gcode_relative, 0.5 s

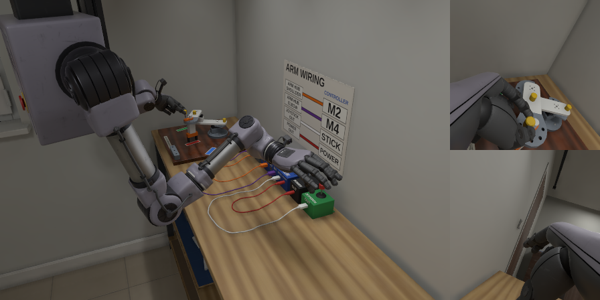R 492 -411 218, 24 -70 -67, -12 -71 70, 96, tips 15 -12 123, 26 105 124, 5 106 125, -16 106 122, -40 102 103. L 516 419 164, 64 -42 -64, -42 -89 17, 1, tips 14 -36 124, 22 -60 125, 5 -45 63, -12 -43 55, -28 -41 50. Base. Camera -112 -907 707, 48 75 -46, 83 -55 -4

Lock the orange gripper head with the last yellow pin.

T2 G91 G1 X-0.6 Y-2.2 Z-5.6 A0.0 B0.0 C0.0 S0.0
